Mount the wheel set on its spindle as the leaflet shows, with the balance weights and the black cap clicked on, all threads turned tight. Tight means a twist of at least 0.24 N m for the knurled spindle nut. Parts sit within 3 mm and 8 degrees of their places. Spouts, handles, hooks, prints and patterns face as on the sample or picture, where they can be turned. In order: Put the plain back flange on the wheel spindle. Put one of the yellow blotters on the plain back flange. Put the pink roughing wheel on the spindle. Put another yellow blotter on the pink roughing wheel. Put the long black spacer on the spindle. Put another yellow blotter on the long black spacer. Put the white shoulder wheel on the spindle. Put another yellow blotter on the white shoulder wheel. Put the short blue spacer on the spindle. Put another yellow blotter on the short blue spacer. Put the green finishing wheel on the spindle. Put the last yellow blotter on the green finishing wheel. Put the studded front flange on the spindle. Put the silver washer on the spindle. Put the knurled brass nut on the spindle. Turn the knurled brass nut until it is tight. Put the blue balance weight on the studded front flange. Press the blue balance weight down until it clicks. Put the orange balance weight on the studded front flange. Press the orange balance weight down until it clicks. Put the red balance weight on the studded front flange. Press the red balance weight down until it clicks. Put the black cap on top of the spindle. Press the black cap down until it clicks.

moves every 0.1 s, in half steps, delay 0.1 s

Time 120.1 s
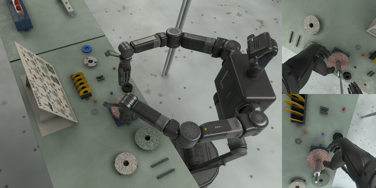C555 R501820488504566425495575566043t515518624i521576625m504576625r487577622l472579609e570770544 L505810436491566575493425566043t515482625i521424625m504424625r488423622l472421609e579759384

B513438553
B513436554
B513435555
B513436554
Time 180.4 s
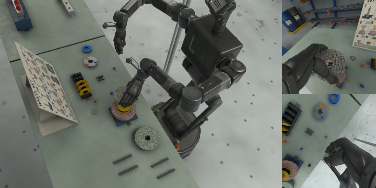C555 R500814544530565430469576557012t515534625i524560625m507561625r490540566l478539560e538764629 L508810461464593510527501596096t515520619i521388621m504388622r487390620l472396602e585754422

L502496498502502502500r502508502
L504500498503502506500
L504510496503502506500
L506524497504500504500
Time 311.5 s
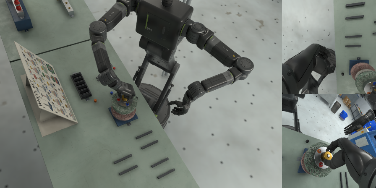C555 R510815461499600496599501514028t515524624i523565626m506568626r490543556l478542551e466762530 L576814446432565532444425534040t515481624i521426625m504425625r488425622l472423609e661759481

hold
hold
R498498500504514498500
R498498498508530499500
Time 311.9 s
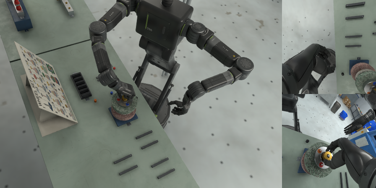C555 R510815461500600497599500511028t515524624i524565625m506568626r490543556l478542551e466762530 L576814446432565532444425534040t515481624i521426625m504425625r488425622l472423609e661759481

R498498498506552498500e468492519
R498498500502570500500t503520495i498486496m500491497
R496498500500586500500e436470551
R496498500498596500500e446442546
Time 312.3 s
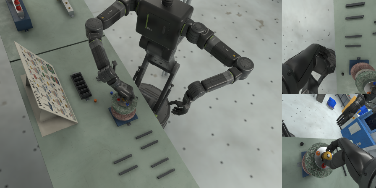C555 R510815461500600501595500469028t516524624i524565626m506568626r490543556l478542551e457760536 L576814446432565532444425534040t515481624i521426625m504425625r488425622l472423609e661759481

R496498502498592500500
R496498504498582500500
R496498504500574500500e507410509
R496498504500568500500
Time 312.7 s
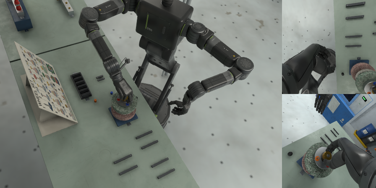C555 R510815460501600500563500422028t516524624i524565626m506568626r490543556l478542551e453745541 L576814446432565532444425534040t515481624i521426625m504425625r488425622l472423609e661759481

R496498504500564500500
R496498504500562500500e541430489
R496498506500560502500e527470488
R498500506500570502500e507518487
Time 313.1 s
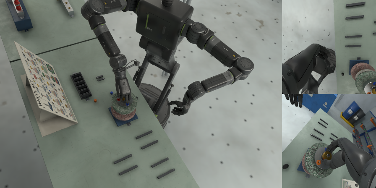C555 R510815460501600500526500403028t516524624i524566626m506568626r490543556l478542551e460731540 L576814446432565532444425534040t515481624i521426625m504425625r488425622l472423609e661759481

R496498506500588502500e508538479
R496498506500604502500
R496498506500612502500t501519495i498485495m500491496
R498498506500614502500e581504444
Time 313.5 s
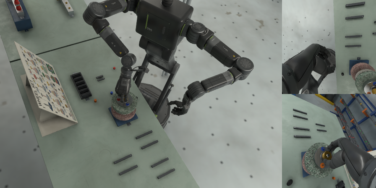C555 R510815460501600500462500407028t517524624i524566626m506568626r490543556l478542551e464737534 L575814446432566532444425534040t515481624i521426625m504425625r488425622l472423609e661759481

R498498506500616502500e581526444
R500496506500616502500e571570446
R500496506500616502500e564610449
R500496506502606500500e561614461 Le500496500
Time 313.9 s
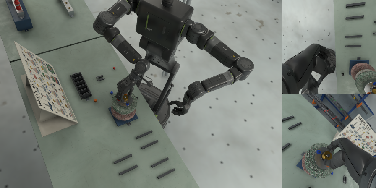C555 R510815460500600499408500461028t515524624i524565626m506568625r490543556l478542551e477748525 L576814446432565532444425534040t515481624i521426625m504425625r488425622l472423609e661759481

R499498508502586500500
R501498508502558500500
R501496508500528502500
hold
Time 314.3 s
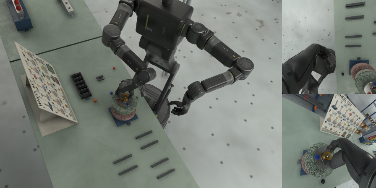C555 R509815460500600499400500503028t516524624i524565626m507568625r490543556l478542551e485758521 L576814446432565533444425534040t515481624i521426625m504425625r488425622l472423609e661758481

hold
Rt501516496i498489496m500493498
R502496506502494500500t500506499i499496499m500497499
R502494506502488500500t500499500i500501500m500501500
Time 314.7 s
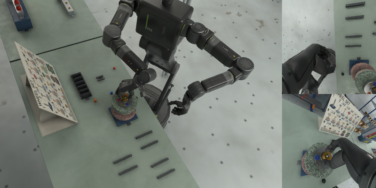C555 R509815460499600499400499503028t516523624i525566626m507568625r490543556l478542551e485758521 L576814446432565532444425534040t515481624i521426625m504425625r488425622l472423609e661758481

R502494506500478500500i500501500m500501500
R502494506500456500500t499498500i500501500m500502500
R500496504500432500500t499498500i500501500m500502500
R500496504500408498500t499495500i499504500m500505500r500500501l500500501e425504534
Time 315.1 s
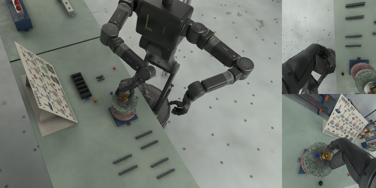C555 R510815461499600500403499476034t516521625i525570626m507571625r490543556l478542551e479756523 L576814446432565532444425534040t515481624i521426625m504425625r488425622l472423609e661758481

R500496502500394498500t499497500i499506499m500503500r500498504l500498504
R498498502500386500500t499499500r500499503l500499503
R498498502500384500500i500502500r500498506l501498505
R500498504500386500500t500501500l500500503e421494558
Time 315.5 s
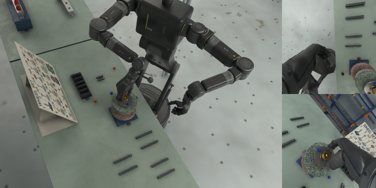C555 R510815461500600500446500416041t515519625i524575625m507574625r490541560l478540555e462757533 L575814446432565532444425534040t515481624i521426625m504425625r488425622l472423609e661758481

R500496504498386498500r500500504l500500503
R500496502498392498500r500500502l501500502
R498498502500402498500r500500502l501500501e463502535
R498498502500410498500r500500502l501500501
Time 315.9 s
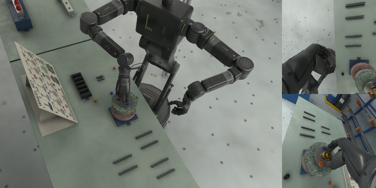C555 R510815461500600500516500401040t515519625i524575626m507574625r490540565l478540558e451757542 L575814446432566532444425534040t515481624i521426625m504425625r488425622l472423609e661758481

R498496500500414498500l500499501
R498498500500416498500
R498498502498416498500
R500498502498414500500e524560482
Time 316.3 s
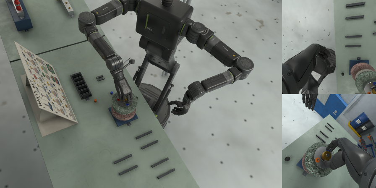C555 R510815460500600501566500425040t515519625i524575626m507574625r490540566l478539559e451761543 L576814446432565532444425534040t515481624i521426625m504425625r488425622l472423609e661758481

R500498504498408500500e541562467
R502500504500398500500
R500500504500394500500
R502500502500406500500
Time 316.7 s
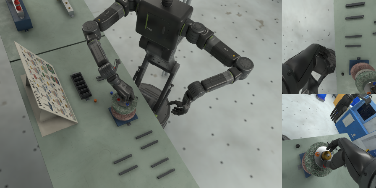C555 R509815461500600501598500481040t515519625i524575626m507574625r490540566l478539559e461770535 L575814446432566532444425534040t515481624i521426625m504425625r488425622l472423609e661758481

R500500502500428500500
R500498504498462500500
hold
R496498506500498500500
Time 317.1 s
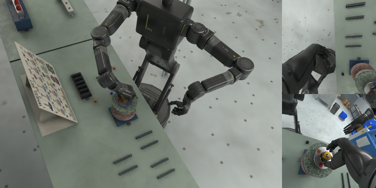C555 R510815460501600500599499514040t515519625i524575626m507574625r490540566l478539559e470769528 L576814446432565532444425534040t515481624i521426625m504425625r488425622l472423609e661758481

hold
R500498502
Rt500501500i500498500m499499500
R500498502500502502500t500506500i500494500m499495500
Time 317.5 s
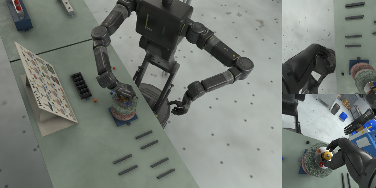C555 R510815461501600501599499514039t515519625i524574626m507573625r490540566l478539559e471769528 L575814446432566532444425534040t515481624i521426625m504425625r488425622l472423609e661758481

R498498504500506502500t500501500i500498500m500499500
R498498504498512500500t501514497i499493498m500493498r500500499l501500499
R500498504498522500500t502527491i498488496m500488495r500500497l501501497
R500498504500542500500t503534488i498483495m499484494
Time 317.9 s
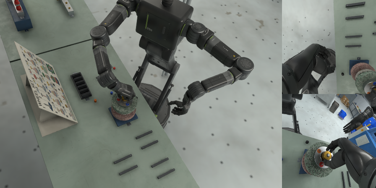C555 R509815461500600500600500506029t515525624i524568625m506569625r490540565l479539558e468770530 L575814446432565532444425534040t515481624i521426625m504425625r488425622l472423609e661758481

R500498502500564500500t502525492i499488497m499488496r500500497l501501497e442502541
R500498502500584500500t503524493r500500497
R500498502498596500500t503521494i498491498m500490497l500500498
R500498502498598500500t502516496i498494499m500493498r500500497l500500498
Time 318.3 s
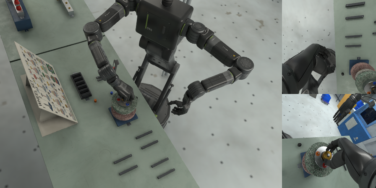C555 R510815461500600500590500456028t515525624i524568625m506569625r490540561l479540555e456770539 L576814446432565532444425534040t515481624i521426625m504425625r488425622l472423609e662758481

R500498502500596498500t502512497i499495499m500495499l500500498
R500498502500590498500t501509498i499496499m500496499r500501497l500501498
R500498502500588498500t501507499l500501498
R498498502500588500500r500501498
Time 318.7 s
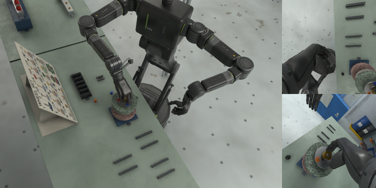C555 R510815461500600500548500412030t515525624i523569625m506569625r490541558l478541552e450764544 L576814446432565532444425534040t515481624i521426625m504425625r488425622l472423609e661758481

R498498502500592500500t501510498m500495498r500501498l500501499
R498498502500600500500
R498498502500608500500r500501499
R498498502500614500500t501512497i500494499m500494498r500501499
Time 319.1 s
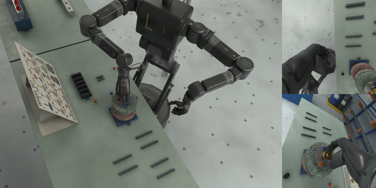C555 R510815461501600500485500401030t515525624i523569625m506570625r490542556l478542551e454763539 L576814446432565532444425534040t515481624i521426625m504425625r488425622l472423609e661758481

R498498502500614502500t501513497m500493498
R498498504500614502500i499494499e585508439
R498498504500614502500t501514497i499494499
R498498504500614500500t501513497e597500446
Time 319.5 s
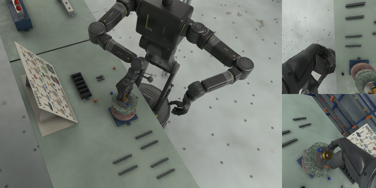C555 R510815460500600499420500440029t515525624i524568625m507569625r490543556l478542551e469765528 L576814446432566532444425534040t515481624i521426625m504425625r488425622l472423609e661758481

R498498506500608500500t501512498i499495499m499494499e592484453
R498498506500592502500t501510498m499495499e579478464
R500498506500566502500t501509498i499496499
R500498506500536500500t501507498i499497499m500497499e535492487
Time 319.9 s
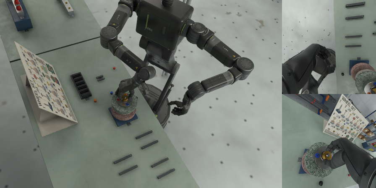C555 R510815460499600499400499498029t515524624i524568625m506569625r490543556l478542551e484763521 L576814446432565533444425534040t515481624i521426625m504425625r488425622l472423609e661759481

Rt500506499i500498500r500500501
R498498506500500500500l501499501
Rt500510498i499495499m500495499
R500498504i499496499m500496499
R500498504500494500500t499505499i500498499m500499499l500501500
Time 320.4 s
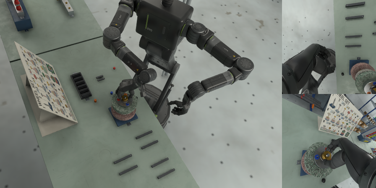C555 R510815460499600500400499504030t516524624i524568625m506568625r490543557l479541552e486762521 L575814446432566532444425534040t515481624i521426625m504425625r488425622l472423609e661759481

R500496504500488500500t500499500i500501500m500501500
R498496504500466498500i500501500m500501500
R498496502500440498500t499498500i500502500m500502500
R498496502500412498500t499497500i500502500m500503500
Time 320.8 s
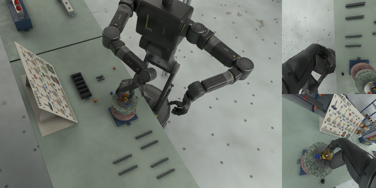C555 R510815461500600500401500490033t517522624i524570625m506570625r490543557l478542552e480761523 L576814446432565532444425534040t515481624i521426625m504425625r488425622l472423609e661759481

R500496502500396500500t499497500i500503500m500503500e421478538
R500496504498386500500i500503500m500502500r500499502l500499502
R500496504498384500500m500502500r500498504
R500500504500384498500m500501500r500499503l501498505e417492557
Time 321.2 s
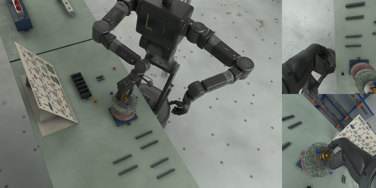C555 R510815461500600500431500428039t516519624i524574625m506573625r490542558l478541553e464757531 L575814446432565532444425534040t515481624i521426625m504425625r488425622l472423609e661757481

R500498502500384498500t499500500r500497504
R500496502500390498500r500498503l500500503
R500494502498398498500i499500500r500499503l500500502e459490541 Le500496500
R500496502498406498500l500500502
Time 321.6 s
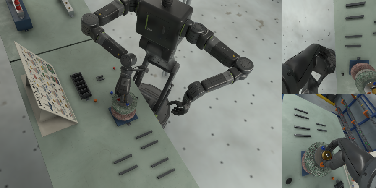C555 R510815461500600500500500400040t515519624i524574625m506574625r490539563l478540557e452757541 L576814446432565532444425534040t515481624i521426625m504425625r488425622l472423609e661759481

R498496500498412498500r500500502
R500498500500416498500r500500502l500499501
R498498500500418498500r500501501
R500498502500416498500r500501501
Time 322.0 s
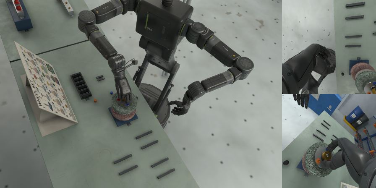C555 R510815461500600500556500417040t515519624i523574625m506574625r490539565l478539559e450759543 L576814446432565532444425534040t515481624i521426625m504425625r488425622l472423609e661758481

R500498502498414500500e532570475
R500498504498406500500
R500502504500396500500
R500498502500398500500
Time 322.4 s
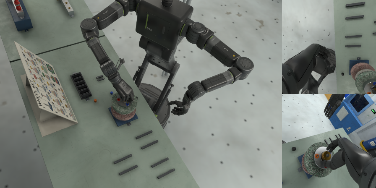C555 R509815461500600501593500463040t515519624i523574625m506574625r490540566l478539559e459770536 L575814446432566532444425534040t515481624i521426625m504425625r488425622l472423609e661759481

R502500504500414498500
R500498504498446500500
R498498504498474500500
hold
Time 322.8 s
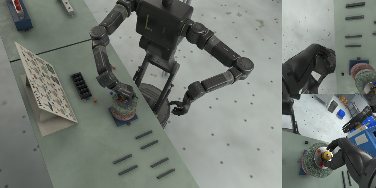C555 R510815460501600500599499513040t515519624i523574625m506574625r490540566l478539559e470769528 L576814446432565532444425534040t515481624i521426625m504425625r488425622l472423609e661759481

hold
R500498504
hold
hold
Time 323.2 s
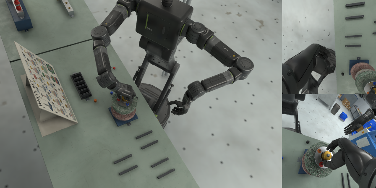C555 R510815461501600500599499514040t515519624i523574625m506574625r490540566l478539559e470769528 L575814446432566532444425534040t515481624i521426625m504425625r488425622l472423609e661759481

R500498502500504502500t500504500i500497500m500497500
R498498504500508502500t500505500i500495500m500495500
R498498504500516500500t500505500i500495500
R498498504500528500500t501511498i500496499m500496499r500500499
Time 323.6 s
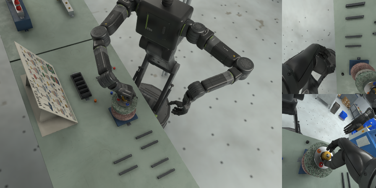C555 R510815460500600500599500511033t515522625i523570625m506570625r490540566l478539559e469769529 L576814446432565532444425534040t515481624i521426625m504425625r488425622l472423609e661759481

R500498502500552500500t502522494i499492498m499492497r500500497l501500497
R500498504500574500500t503522493i499492497
R500498504498590500500t503521494i499489498m500490497r500500497e429496554
R502498504498598500500t503519495i499490498m500491497r500500497l501501498
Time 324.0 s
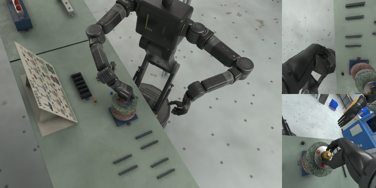C555 R509816460500600501596500473028t514526624i523569625m506569625r491540563l479539557e458771538 L575814446432565532444425534040t515481624i521426625m504425625r488425622l472423609e661759481

R502498504500596500500t503518495l501501498
R502498502500592498500t502515496i499492498m500493498r500500497l500500498
R500498502500588498500t502512498i499494499m500495499r500500497l500500498e483478515
R500498502498588500500t503510498i499495499m500496499l500500498
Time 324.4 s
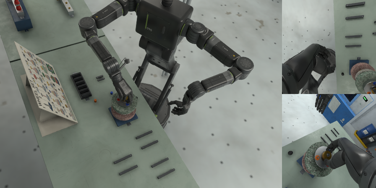C555 R510816461500600500561500421029t514525624i524569625m506569625r491540560l479540554e450766544 L576814446432565532444425534040t515481624i521426625m504425625r488425622l472423609e662758481

R500498502500588500500t503509498i499496499r499501498l500501498
R500498502500594500500t503508498m500496499
R500500502500604500500t502507499i500496499l500501499
R500498502500612502500r500502499l500501499
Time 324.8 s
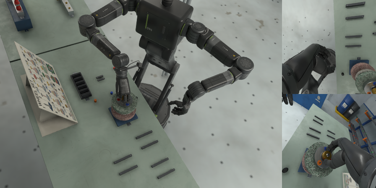C555 R510815461501600500506500400030t515525624i523569625m506569625r490541557l479541552e453764541 L576814446432565532444425534040t515481624i521426625m504425625r488425622l472423609e661758481

R500498502500616502500t502511498i499494499m500495499
R500498502500616500500e579504438
R500498502500614500500r500501499
R500498504502614500500t503510498i499495499e593500443
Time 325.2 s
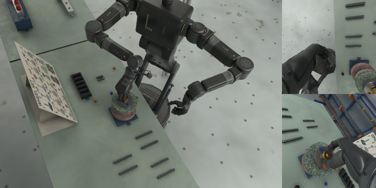C555 R510816460501600499435499424030t514524624i523569625m507569625r490542557l478542551e466766530 L576814446432566532444425534040t515481624i521426625m504425625r488425622l472423609e661759481

R500500504502614500500t503509498i500496499m500497499e599486446
R500498504502602502500t503507499i500497499r500500501e592476455
R500498504502584502500t502506499m500498499l500500501e577478468
R500498504502556500500r500499502l500499502
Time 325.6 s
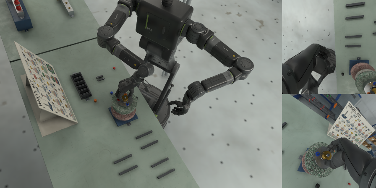C555 R510816460499600499401499485030t514524624i524569625m507569625r490543557l478542551e483763522 L576814446432565532444425534040t515481624i521426625m504425625r488425622l472423609e661758481

Rt502507499m500496499
Rt503510498i499495499l501500500
Rt503511498m499495499r499501499
Rl500501499
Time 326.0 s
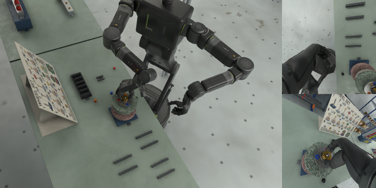C555 R510816460500600499400500503030t515524624i524569625m507569625r490542558l478541553e485763521 L575814446432566532444425534040t515481624i521426625m504425625r488425622l472423609e661758481

Rt501507499i499496500m500497499r500500499
R498496504500494500500t500502500i500499500m501499500r501499500
R498496504500482500500t500499500i500501500m501501500r501499501l500499501
R498496504500458500500t500498500m500502500
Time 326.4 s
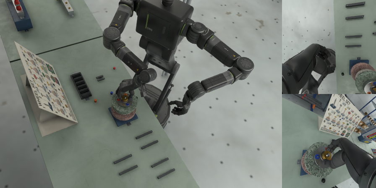C555 R510815460500600500400500500031t515524625i524570626m507569625r490542557l478542552e484762521 L576814446432565532444425534040t515481624i521426625m504425625r488425622l472423609e661758481

R498496502500432500500t499498500i500502500m500502500e448478520
R500496504500406500500t499498500i500503500m500503500 Le502502500
R498496504500392500500t500497500m500503500e414470541
R498500506500386498500i500501500
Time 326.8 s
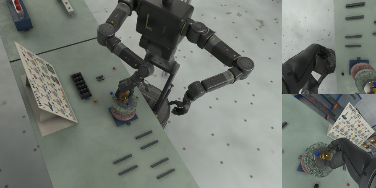C555 R510815460499600499412499453036t515521625i524573625m507572625r491541558l478541553e471758527 L576814446432565532444425534040t515481624i521426625m504425625r488425622l472423609e661759481

R500494504500384498500r500500502l501500502
R500494502500382498500e421494560
R500498502500386498500i500501500r500497504l501498503
R498498502498394498500r500498504l500498503e448496546
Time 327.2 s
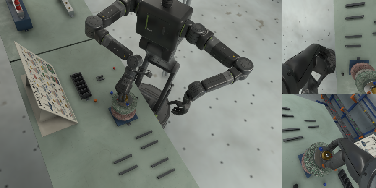C555 R510815461500600500472500404039t515519625i524573625m507574625r491541560l479541555e455756538 L576814446432565532444425534040t515481624i521426625m504425625r488425622l472423609e661758481

R500502502498402498500l500498503e467490533
R498496500498408498500l500500502
R500496500500416498500r499500502l501500502
R498496502500420498500
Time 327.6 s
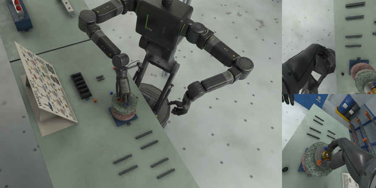C555 R510815461500600500537500407040t515519625i524574625m507574625r491539564l479538558e450756543 L576814446432565532444425534040t515481624i521426625m504425625r488425622l472423609e661758481

R498498502500418500500
R498498502498414500500r500501501l500501501e522564482
R502500502498410500500e541578469
R500502504500400500500
